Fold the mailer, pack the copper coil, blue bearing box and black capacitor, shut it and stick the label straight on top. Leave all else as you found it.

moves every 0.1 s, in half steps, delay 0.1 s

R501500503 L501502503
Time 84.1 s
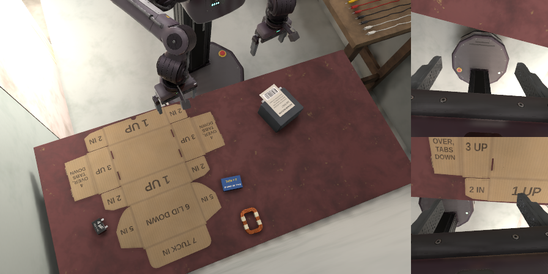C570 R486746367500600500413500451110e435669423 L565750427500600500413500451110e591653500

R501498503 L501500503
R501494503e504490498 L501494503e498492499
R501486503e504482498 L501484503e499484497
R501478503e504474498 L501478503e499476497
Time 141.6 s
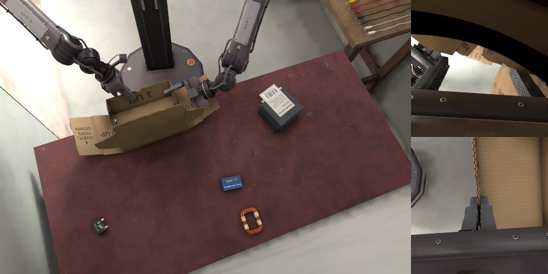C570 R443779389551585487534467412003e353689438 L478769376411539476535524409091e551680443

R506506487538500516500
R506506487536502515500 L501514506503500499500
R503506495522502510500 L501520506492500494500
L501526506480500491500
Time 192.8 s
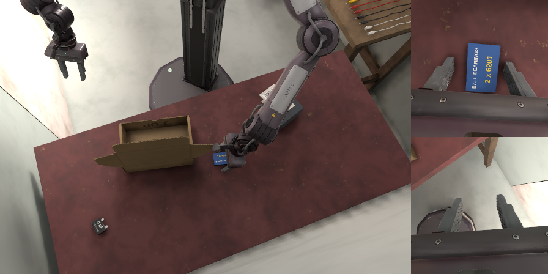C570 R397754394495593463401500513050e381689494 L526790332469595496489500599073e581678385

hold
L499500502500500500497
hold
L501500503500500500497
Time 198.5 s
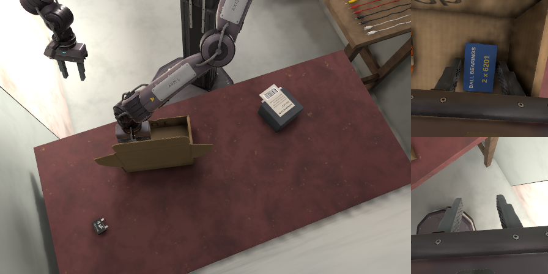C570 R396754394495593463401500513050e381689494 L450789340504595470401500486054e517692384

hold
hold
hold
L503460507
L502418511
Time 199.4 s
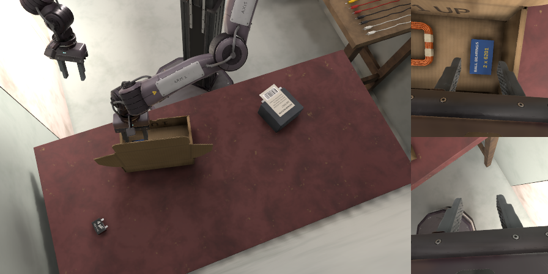C570 R396754394495593463401500513050e380689494 L452770343503595468401499488054e525692381

L580472535486534503500
L586486537485538504500
L587498540485540504500
L587502540485538504497
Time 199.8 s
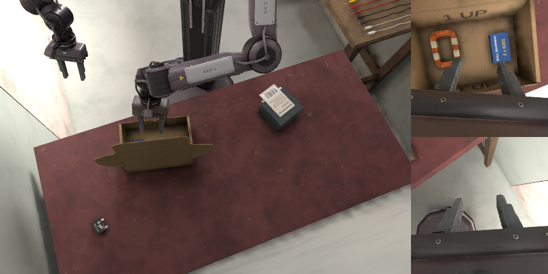C570 R396754394495593463401500513050e381689494 L467762350492591459401497513054e551691380

L585504539487538505500
L583506537487540505500
L585506539487540505500
L583506537487538505500
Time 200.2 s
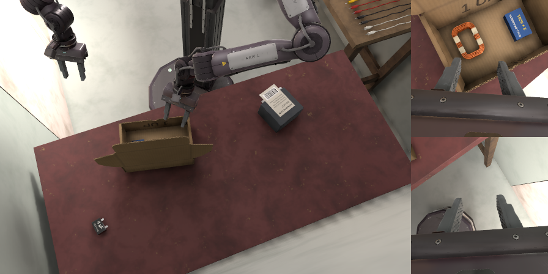C570 R396754394495593463401500513050e381689494 L486762358476586455409497542054e579676381

L583506537484538506500
L577504536484536506500
L547502520488522504500
L514502507
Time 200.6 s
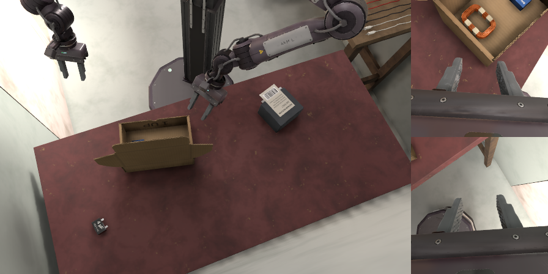C570 R397754394495593463401500513050e381689494 L504763367460580456425499566051e596663390

hold
hold
hold
hold
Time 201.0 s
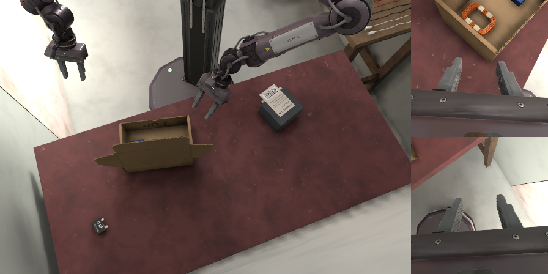C570 R396754394495593463401500513050e381689494 L506763367458579455427500569051e597662391

L501500503
hold
hold
L499502502
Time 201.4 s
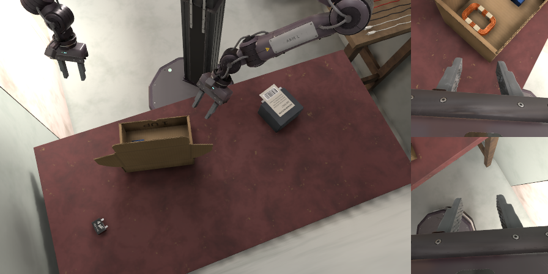C570 R397754394495593463401500513050e381689494 L506763367458579455427500569051e597662391

hold
hold
R504500501
R515500496497496498500e507510497
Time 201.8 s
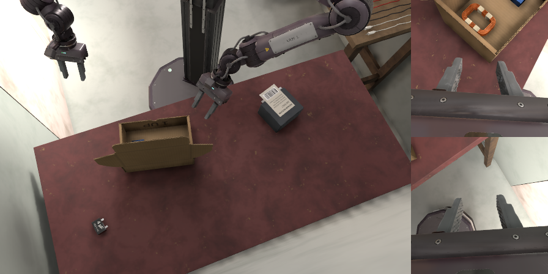C570 R396754394495593463401500513050e381689494 L506763367458579455427500569051e597662391

R533498486492492494500e521522502
R549494478487488494500e534536506
R561488474483486493500e548546511
R564482473480486491500e565554518
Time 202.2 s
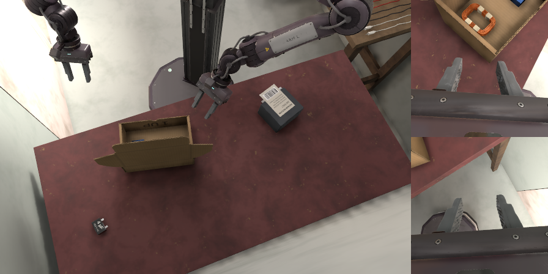C570 R403753391500591458400504507050e385694495 L506763367458579455427500569051e597662391

R555480477477490491500e581556526
R539480485476494496500e593552534
R516486498478500500500e603544541
R492494516482506502500e608532547
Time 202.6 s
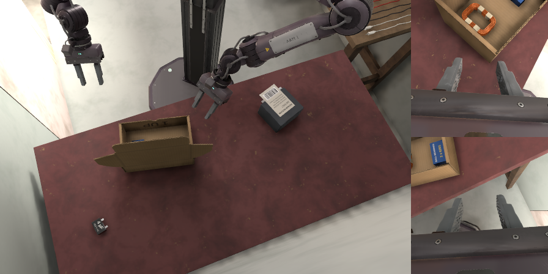C570 R415749385509582444400510498050e402706501 L506763367458579455427500569051e597662391

R472504534489510505500e608520547
R459512550494514508500e603510544
R453520558499514509500e592500539
R456524562503512509500e578494531
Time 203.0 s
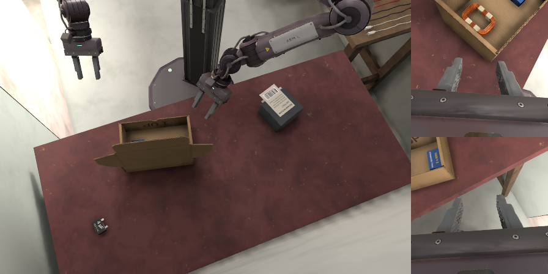C570 R410749392502577436400507504050e426710512 L506763367458579455427500569051e597662391

R466520554506510509500e559492523
R477516540505508506500e539494514
R488508521e518498505
hold
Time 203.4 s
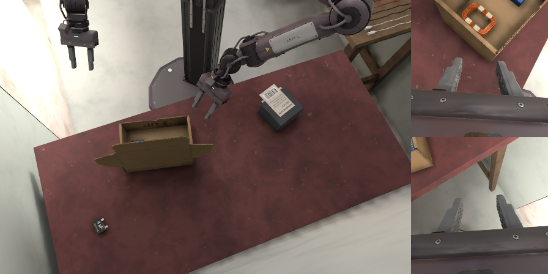C570 R402753403493579439401500512050e439709517 L506763367458579455427500569051e597662391

hold
hold
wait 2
R500502500
R498502499
